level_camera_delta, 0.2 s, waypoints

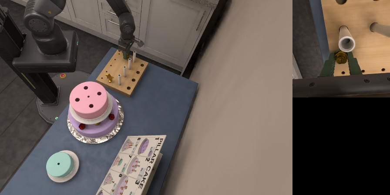R -31 818 716, 0 100 0, -41 0 -91, 26. Base. Camera 869, 9 88 47, 99 -11 0

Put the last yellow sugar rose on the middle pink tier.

R500488500500500500494 B500500500
